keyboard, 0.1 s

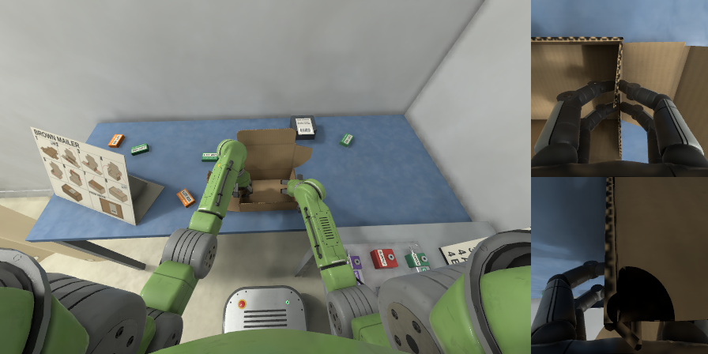R 123 739 454, -5 79 61, -100 -3 -5, 10, tips 19 -10 125, 18 16 128, -18 15 126, -18 -9 127. L -105 731 413, 0 100 0, -100 0 -2, 0, tips 18 3 143, 18 -12 140, -18 -7 142, -18 7 142. Base. Head -2 56. Camera 772, 0 83 56, 100 0 0

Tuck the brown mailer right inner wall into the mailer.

R> x10 L> a1
